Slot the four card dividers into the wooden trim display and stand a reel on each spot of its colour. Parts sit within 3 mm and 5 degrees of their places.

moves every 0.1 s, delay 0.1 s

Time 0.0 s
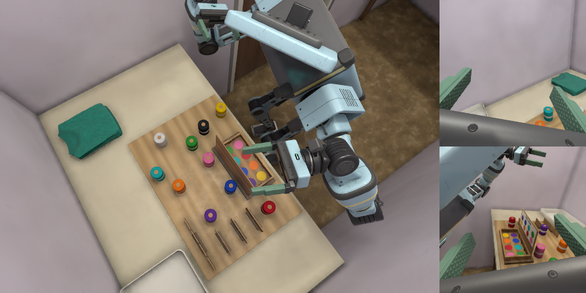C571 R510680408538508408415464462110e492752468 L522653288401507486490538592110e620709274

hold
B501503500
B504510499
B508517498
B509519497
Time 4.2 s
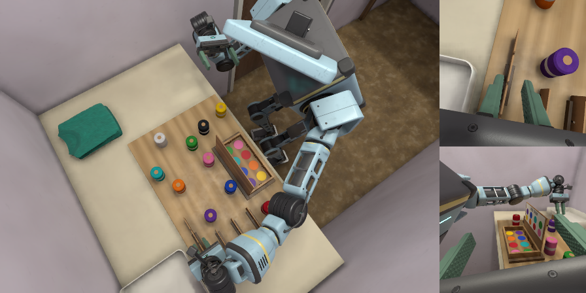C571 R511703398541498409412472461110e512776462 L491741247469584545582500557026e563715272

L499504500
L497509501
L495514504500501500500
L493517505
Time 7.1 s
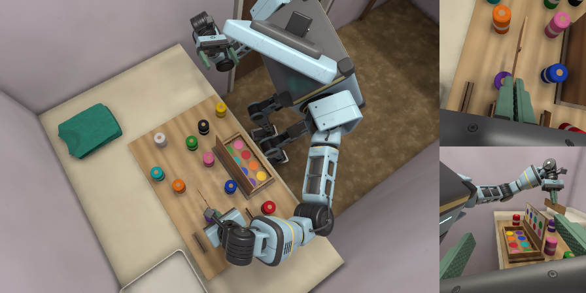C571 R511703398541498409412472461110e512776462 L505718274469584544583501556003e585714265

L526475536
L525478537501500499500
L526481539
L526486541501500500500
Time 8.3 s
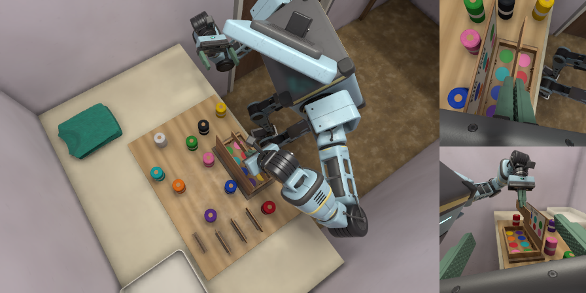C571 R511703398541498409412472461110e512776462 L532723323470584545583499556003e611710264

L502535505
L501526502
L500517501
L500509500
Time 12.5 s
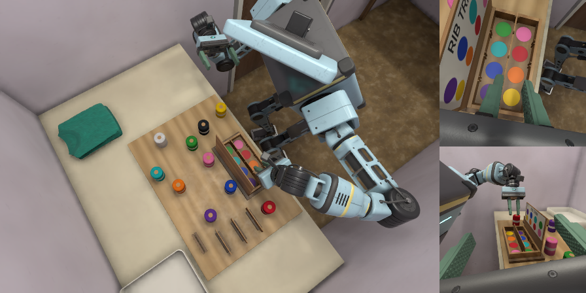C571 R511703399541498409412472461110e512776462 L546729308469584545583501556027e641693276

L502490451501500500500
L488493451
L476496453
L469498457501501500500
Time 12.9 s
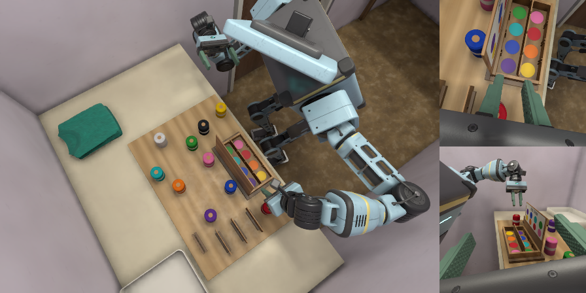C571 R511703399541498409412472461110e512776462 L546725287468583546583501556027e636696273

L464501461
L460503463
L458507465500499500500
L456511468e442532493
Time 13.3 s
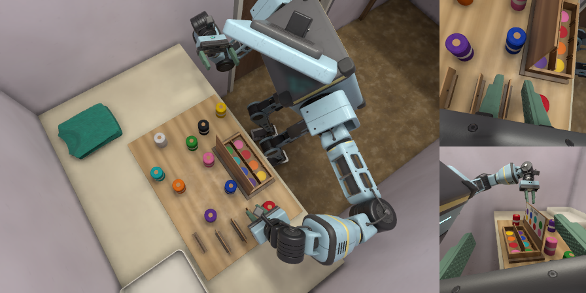C571 R511703398541498409412472461110e512776462 L531725269468582548583500555027e613710264

L457516471500499500500e444522498
L458521475500500500500
L464526480500500500500
L473527486
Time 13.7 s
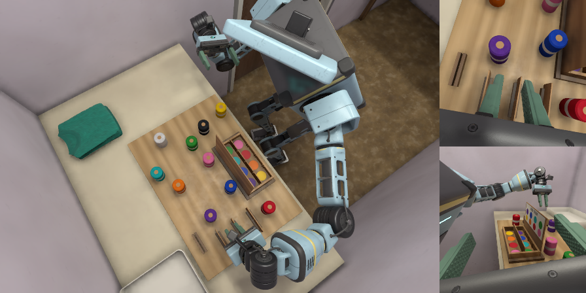C571 R511703398541498409412472461110e512776463 L513732256468581549583500555027e591718264

L482523492
L491517497
L496511499
hold
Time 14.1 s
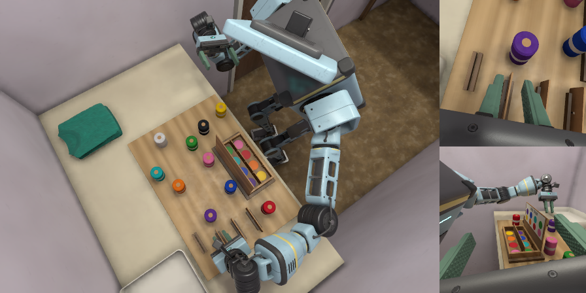C571 R511703398541498409412472461110e512776463 L507741253468581548583500555027e587720265

hold
L500500501
hold
hold
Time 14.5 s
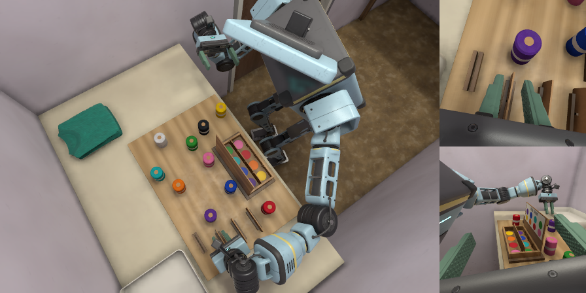C571 R511703398541498409412472461110e512776462 L507741253468582548583500556027e587721265

L500504500
L500509501
L500515502
L501520502
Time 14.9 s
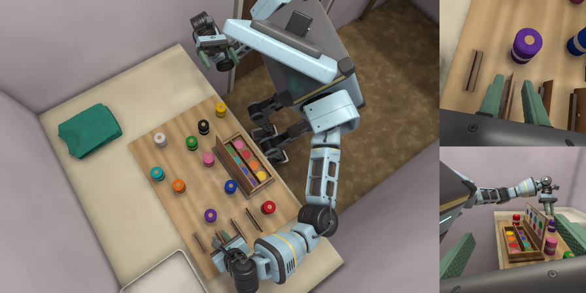C571 R511703398541498409412472461110e512776462 L507744253468582548583500556027e588722265

L501521501
L500518500
L500513500
L500508500
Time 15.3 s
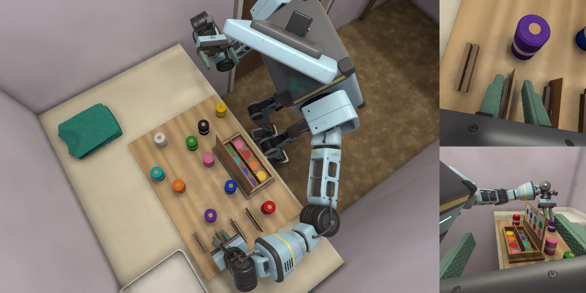C571 R511703398541498409412472461110e512776462 L507753254468582548583500556027e590724265

hold
L500501500
hold
hold
L500500500500500500474
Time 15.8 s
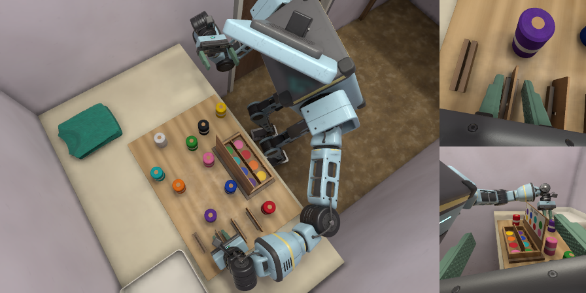C571 R511703398541498409412472461110e512776462 L507754254468582548583500556027e591725265

hold
hold
hold
L500499500
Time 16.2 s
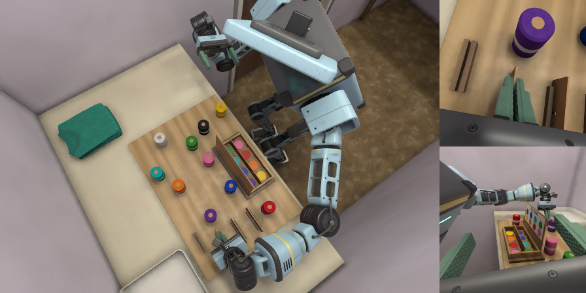C571 R511703398541498409412472461110e512776462 L507754254468582548583500556003e591725265

L500494500
L500488500
L500478500
L500467500
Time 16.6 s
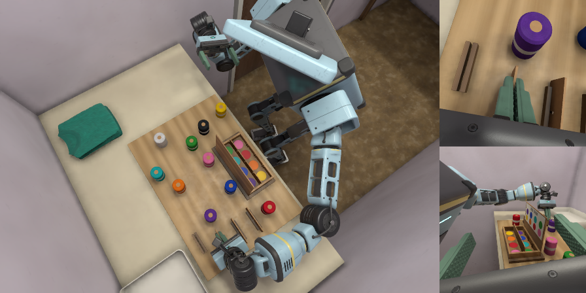C571 R511703398541498409412472461110e512776462 L507750254468582548583500556003e590723265

L500458500
L500454501
L501453502
L503453504501500500500e493476500
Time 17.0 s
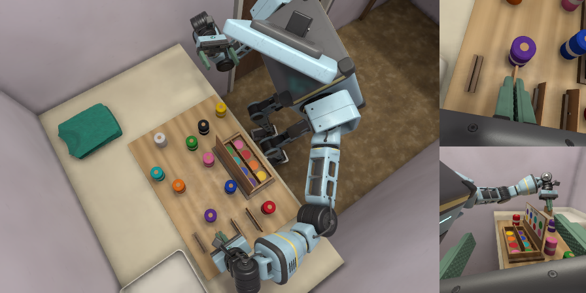C571 R511703398541498409412472461110e512776462 L507731254468582548583500556003e584717265

L507454509e503474499
L513457515e507480498
L518466521
L521475525
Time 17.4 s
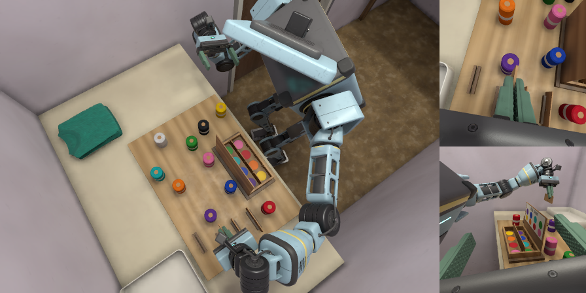C571 R511703399541498409412472461110e512776462 L511712259468581548583500556003e587708264

L520485523
L516491520
L511495514
L507497508
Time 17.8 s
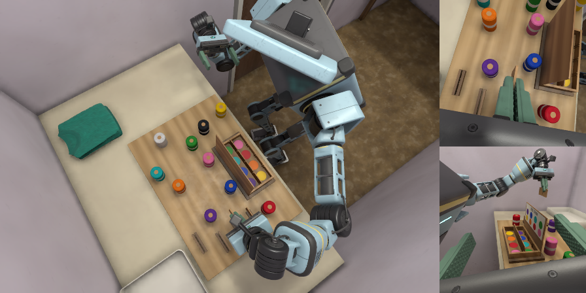C571 R511703398541498409412472461110e512776462 L519705269468581548583500556003e595708263

L503499504500500500500
hold
hold
hold
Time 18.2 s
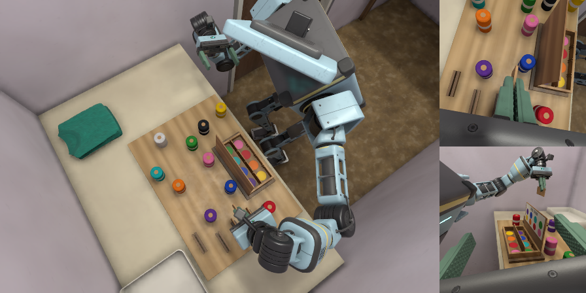C571 R511703398541498409412472461110e512776462 L520705270468581548583500556003e596708263

B498500497
B493499489
B485498476
B476497463
B469496453
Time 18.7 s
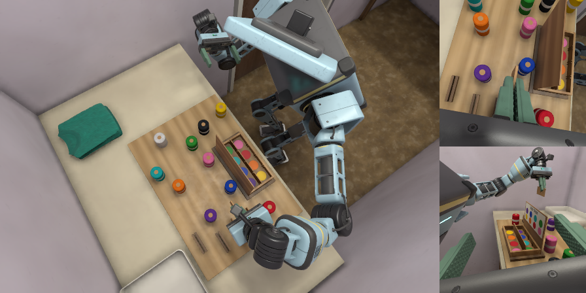C571 R514703405536498407410472466110e521776471 L517705276470581550586499551003e591708267

B463496444
L501499500 B459496436
B455496430
B453496427
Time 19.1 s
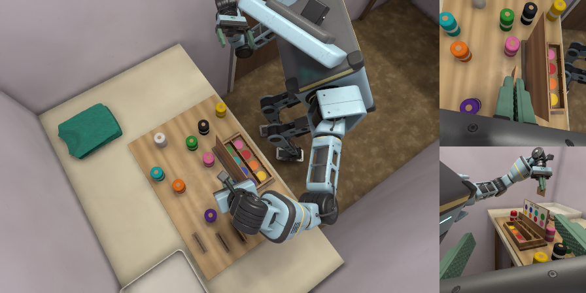C571 R530703427519498402406472483110e551776492 L510705300480581555594500535003e580708278

B452496425
B452496426
B454496429
B458497435
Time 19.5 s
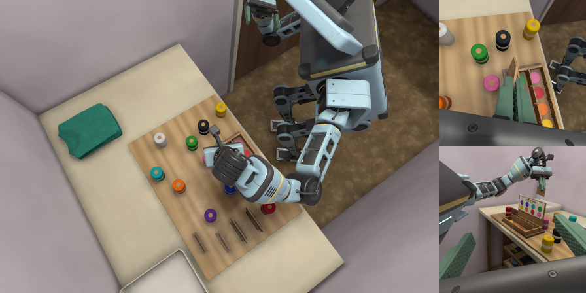C571 R555703450496498400404472505110e590776508 L507705331493581558599500513003e570708293

B463497442
B469497450
B475497461
B483498473
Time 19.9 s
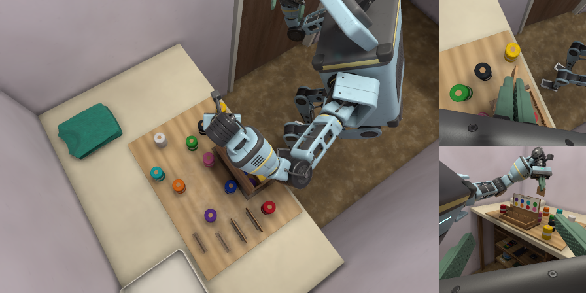C571 R577703463479498402406471521110e618776514 L509705354503581558600500496003e565708305

B491499485
hold
hold
hold
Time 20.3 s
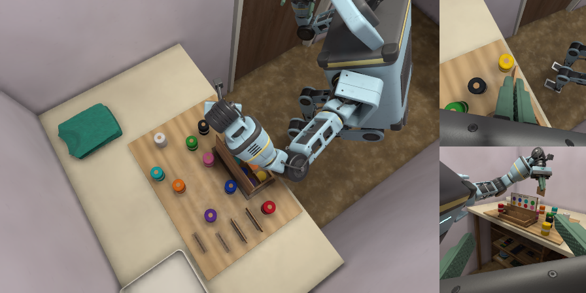C571 R582703466475498403407472525110e623776515 L510705359505581558600500492003e564708307

hold
hold
L503502495500499500500
L507504489500497500500
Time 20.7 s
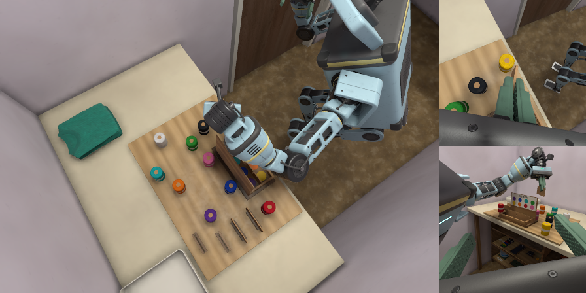C571 R582703466475498403407472524110e623776515 L510705358505581558600500493003e565708306

L510505483500491500500
L512506481500485500500
L511506482500483500500
L510505485500483500500
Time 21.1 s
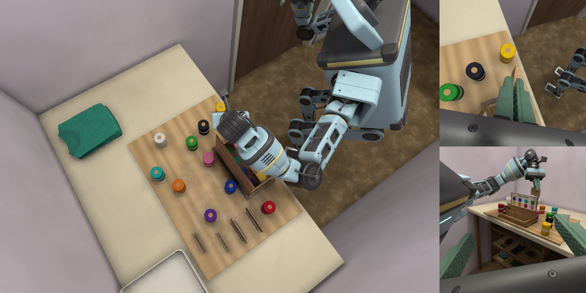C571 R582703465475498403407472524110e623776515 L515708351493581558599500512003e578707297

L509504487500482500500
L508504487500481500500
L508504486500482500500
L508505486500482500500
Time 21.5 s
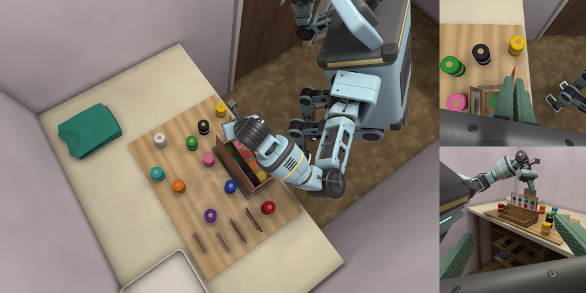C571 R582703466475498403407472524110e623776515 L519710345477582553592500539003e594703290

L507505486501482500500
L507505486500482500500e530494493
L508506486500482500500e528495495
L508505487500482500500
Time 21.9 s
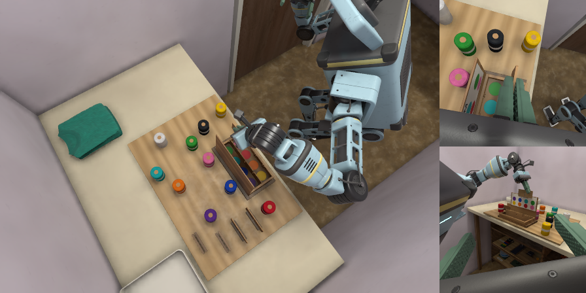C571 R582703466475498403407472524110e623776515 L522712339463581545578500563003e608700287

L507505486500482500500
L507506486500482500500
L506507486500482500500
L506507487500482500500
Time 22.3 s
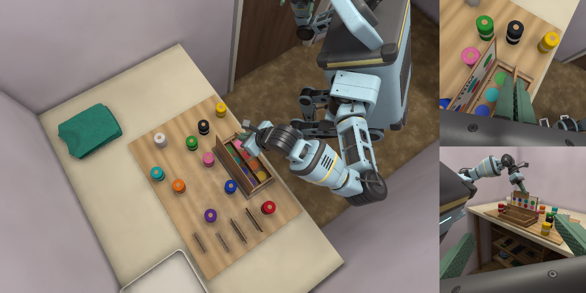C571 R582703466475498403407472524110e623776515 L525715333452581533557500582003e619697287

L506507487500482500500e519495501
L506507486500482500500
L506507486500482500500
L506507487500482500500
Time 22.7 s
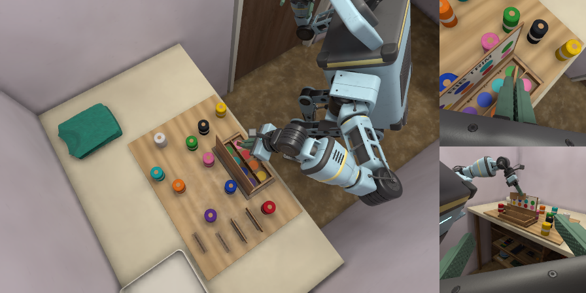C571 R582703465475498403407472524110e623776515 L528718327445581519532500595003e628694288

L505508487500482500500
L504508486500482500500
L504508486500482499500e508493502
L505508487500482500500e504494503
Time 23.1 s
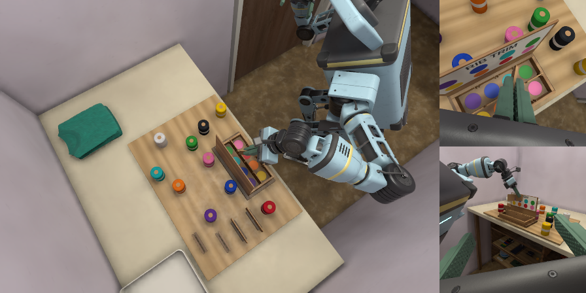C571 R582703466475498403407472524110e623776515 L530721321442581503505499600003e633690289

L505509487500482500500
L504509487500482500500
L504510488500482500500
L504510488500481500500
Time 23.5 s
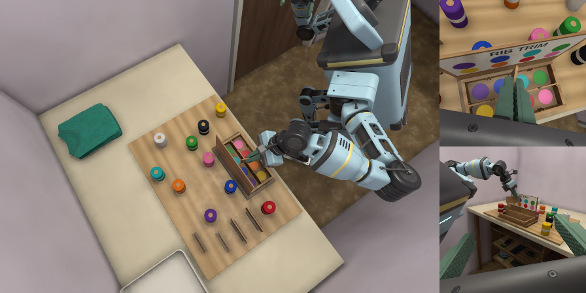C571 R582703466475498403407472524110e623776515 L532726315443581487477499597003e634686291

L504511488500481500500
L503512488500482500500
L503516488500484500500
L503520488500486500500
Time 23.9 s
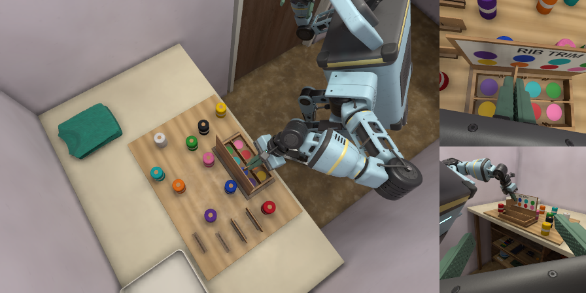C571 R582703466475498403407472524110e623776515 L534732310449581472452500588003e632683291

L502517492500491500500
L502512496500496499500e496504498
L501506499e498504498
hold
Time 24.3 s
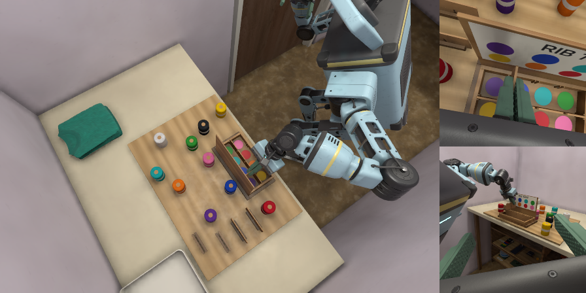C571 R582703466475498403407471524110e623776515 L535737308452582468445500583003e630684291

hold
hold
L500504500
L499509501
L499512501
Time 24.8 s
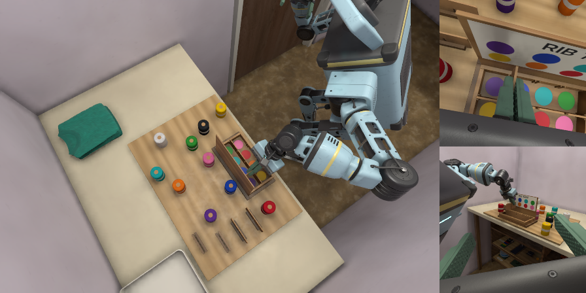C571 R582703466475498403407472524110e623776515 L535738308452582468445500583003e630684290

L500513501
L500513500
L500513500499500501500
L500514500
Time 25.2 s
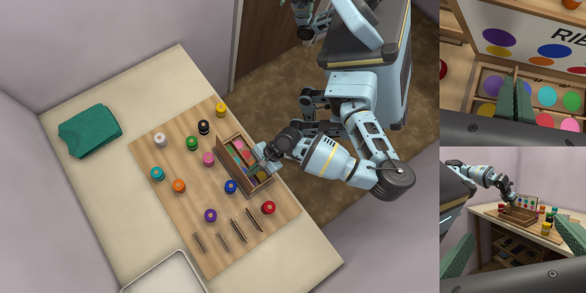C571 R582703466475498403407472524110e623776515 L535744308452582468445500583003e629685290

L500514500500500500500
L500513500
L500513500
L500511500
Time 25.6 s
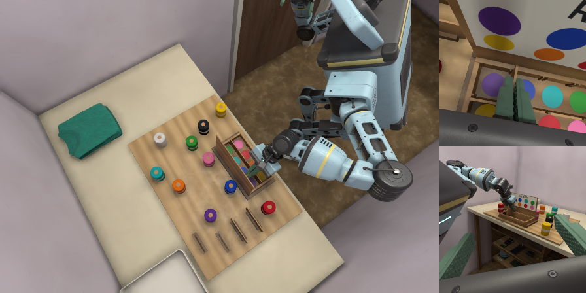C571 R582703466475498403407472524110e623776515 L535749308452581468445500583003e627685290

L500508500
L500505500
hold
hold
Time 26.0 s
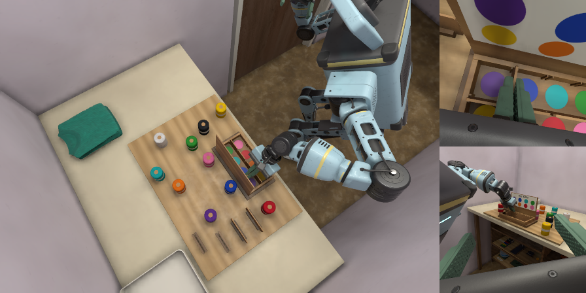C571 R582703466475498403407472524110e623776515 L535752308452581468445500583003e627686290

L500500500
hold
hold
hold
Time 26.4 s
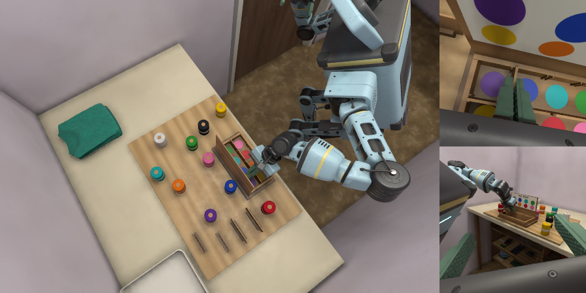C571 R582703466475498403407472524110e623776515 L535752308452581468445500583003e627686290

L500500500500500500524
hold
hold
hold
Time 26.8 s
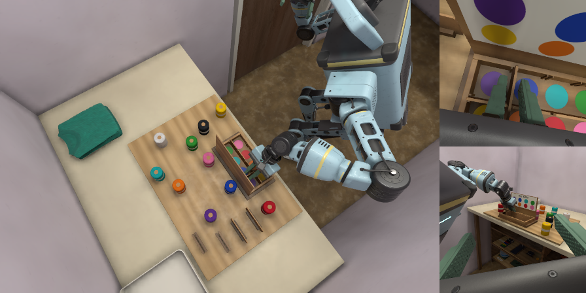C571 R582703466475498403407472524110e623776515 L535752308452581468445500583027e627686290

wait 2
L500498500
L500493499
L501484498
L503472497
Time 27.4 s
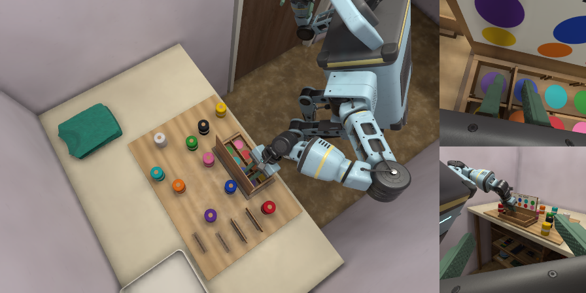C571 R582703466475498403407472524110e623776515 L535749308452581468445500583027e628685290

L506466493500502500500
L511469485500507500500
L515476480500512499500e539499508
L514483481500516499500
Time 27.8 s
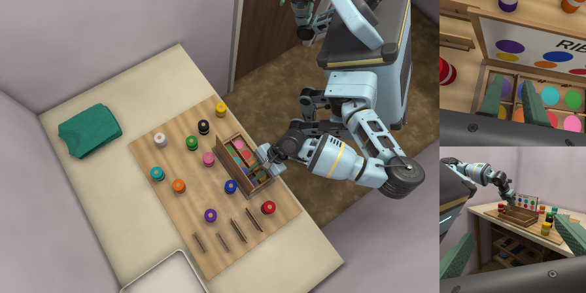C571 R582703466475498403407472524110e623776514 L539736303450581471451501587027e641682293

L511488482500517499500
L509490481500517499500e523519502
L507491480500518500500e516529498
L505493480500519500500e508525497
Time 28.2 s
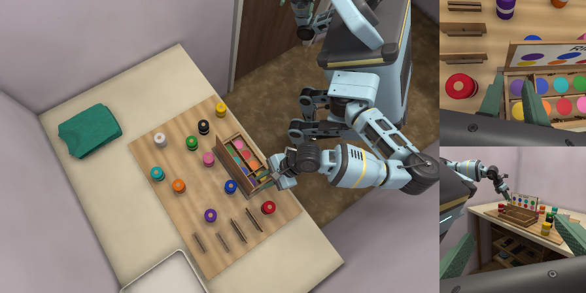C571 R582703466475498403407472524110e623776515 L543730295445582485474500597027e652690295

L502493479500518499500
L499494479500518499500
L496496480499518499500
L493497480499518499500
